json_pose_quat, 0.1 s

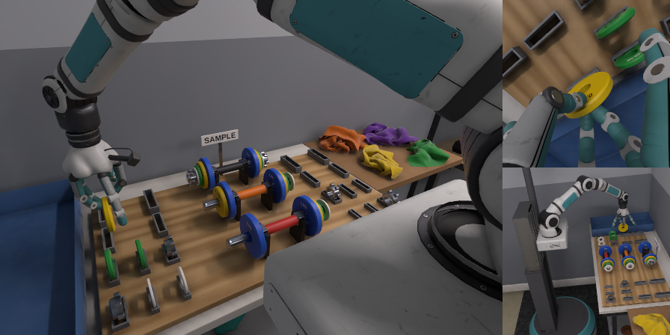R 623 370 157, 0 0 -100, -1 100 0, 8, tips 0 -12 146, 90 -29 144, 6 10 146, -6 10 146, -95 -31 143. Base. Camera -9 324 561, 76 -41 -50, -46 -89 1
{"arm": {"position": [0.623, 0.370, 0.157], "rotation": [0.000, -0.003, 1.000, 0.001], "gripper": 0.008, "thumb": [0.000, -0.012, 0.146], "index": [0.090, -0.029, 0.144], "middle": [0.006, 0.010, 0.146], "ring": [-0.006, 0.010, 0.146], "little": [-0.095, -0.031, 0.143]}, "base": [0.000, 0.000, 0.000]}

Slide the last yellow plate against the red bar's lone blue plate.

{"arm": {"position": [0.591, 0.333, 0.177], "rotation": [-0.001, -0.003, 1.000, 0.000], "gripper": 0.015, "thumb": [0.000, 0.017, 0.123], "index": [0.089, -0.029, 0.145], "middle": [-0.006, -0.013, 0.128], "ring": [0.006, -0.013, 0.127], "little": [-0.100, -0.033, 0.140]}}
